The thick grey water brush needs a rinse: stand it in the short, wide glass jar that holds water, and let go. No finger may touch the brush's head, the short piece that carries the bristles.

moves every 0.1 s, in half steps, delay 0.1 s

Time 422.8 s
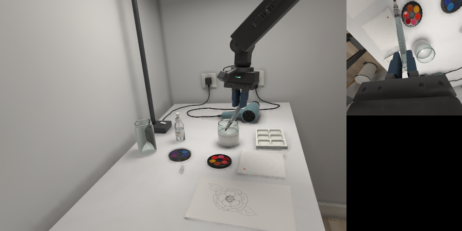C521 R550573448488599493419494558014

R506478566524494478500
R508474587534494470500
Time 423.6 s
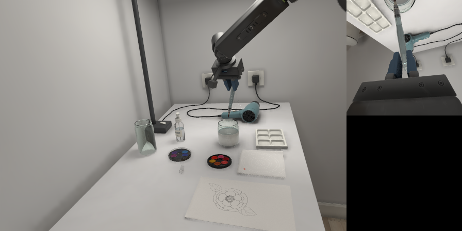C521 R553566484527587541416500554014

R492562499
R487572483502500500500
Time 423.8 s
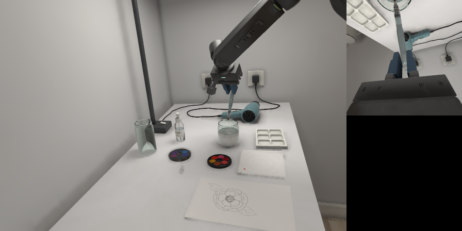C521 R553572485529585543417501555014

R486574479
R487570481
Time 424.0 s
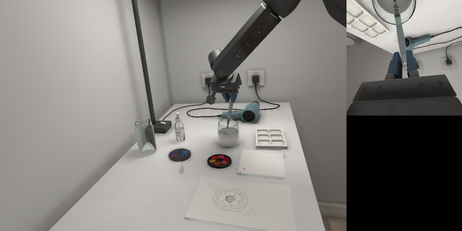C521 R551580483529585544417500555014

R490554486
R494538491
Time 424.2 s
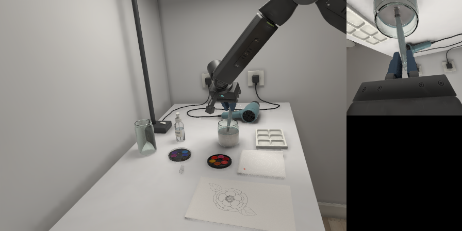C521 R550587481529585544417500555014

R495526493
R497520493
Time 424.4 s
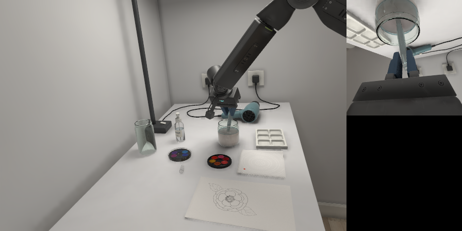C521 R549590480529585544417500555014

R497512495
hold
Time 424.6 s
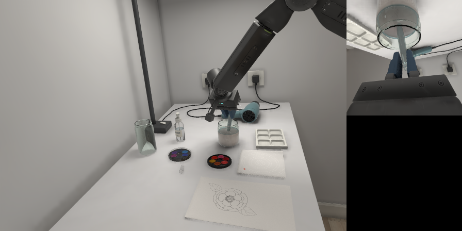C521 R549592480529585544417500555014

R500500500
hold
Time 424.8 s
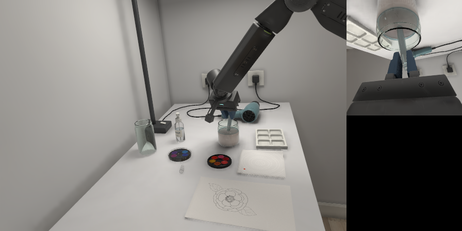C521 R549592480529585544417500555014

hold
hold
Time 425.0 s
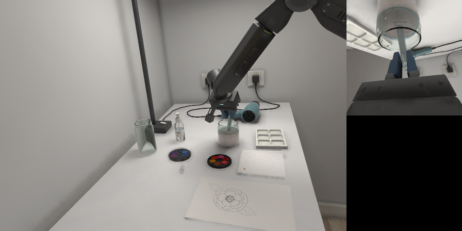C521 R549592480529585544417500555014

R500500500500500500516
hold
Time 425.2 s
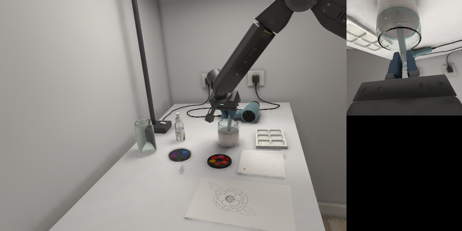C521 R549592480529585544417500555014

hold
hold
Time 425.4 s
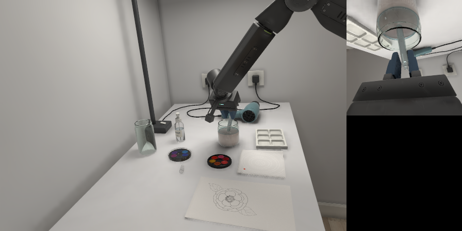C521 R549592480529585544417500555023

hold
hold
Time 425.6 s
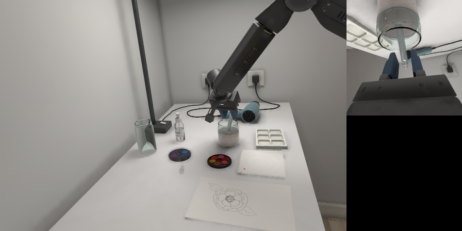C521 R549592480529585544417500555030

R500498500500500500540
R496488497500500498540
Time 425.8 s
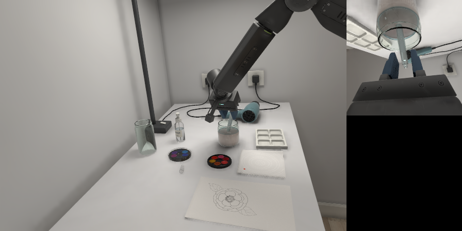C521 R549592480529585544417500555030

R494474491502500498540
R489458484502500500540
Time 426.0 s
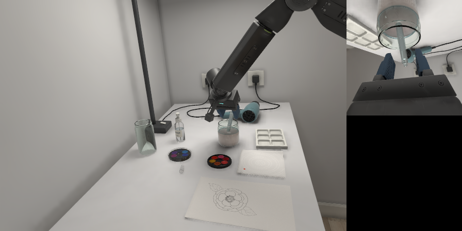C521 R549591479530585544417500555052

R486446477500500500538
R480436474
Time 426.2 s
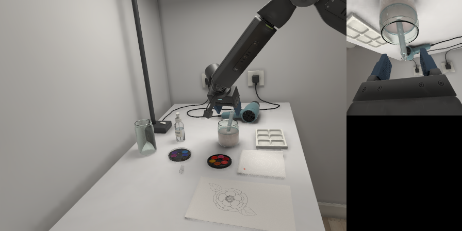C521 R547586477529585544417500555070

R479430472
R482432474
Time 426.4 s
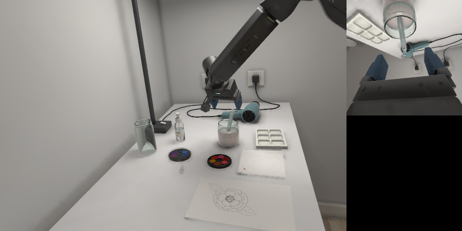C521 R545579474529585544417500555088

R486440479
R490454486
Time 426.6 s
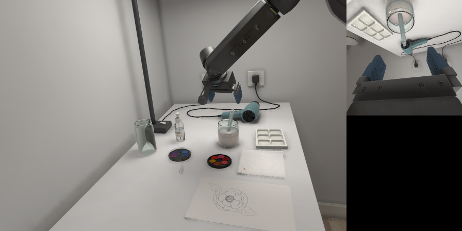C521 R543571472529585544417500555094

R494468489
R495484493
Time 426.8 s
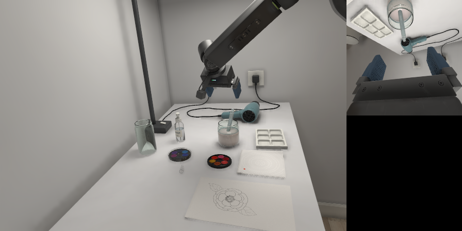C521 R543567470529585544417500555094

R498494498
hold
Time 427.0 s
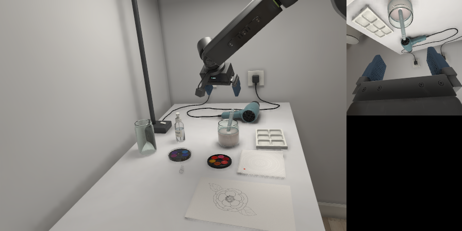C521 R542565469529585544417500555094

hold
hold
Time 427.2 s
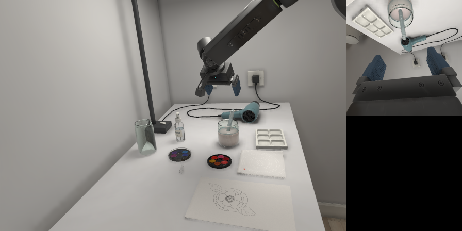C521 R542565469530585544417500555094

hold
hold
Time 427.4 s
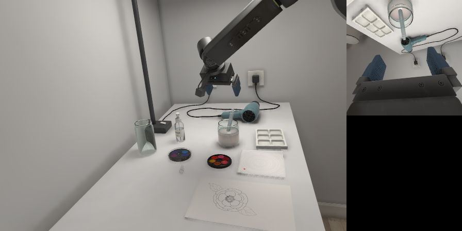C521 R542565470530585544417500555094

hold
hold
